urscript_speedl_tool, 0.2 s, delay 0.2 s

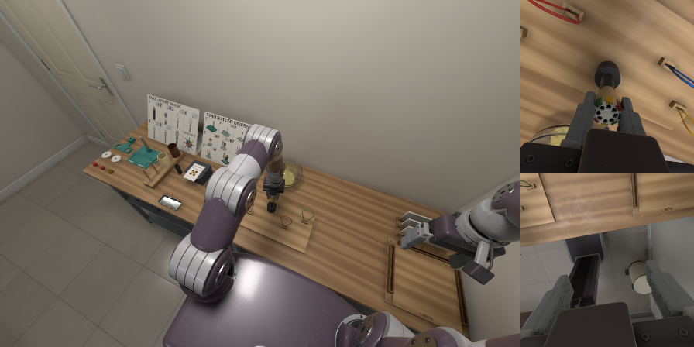R 403 485 141, 0 100 0, 91 0 -41, 94. L 61 829 504, -1 100 1, -99 -1 14, 31. Base. Head 24 52. Camera 976, 0 79 61, 100 0 0

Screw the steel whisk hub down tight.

speedl(in_tool([0.000, 0.000, 0.000, 0.00, 0.00, 0.00]), a=5) # right
rq_move(0) # right
speedl(in_tool([-0.004, 0.001, 0.000, 0.01, -0.01, -0.01]), a=5) # left
rq_move(141) # left
set_base([0.000, 0.000, 0.00])
set_head([0.00, 0.00])
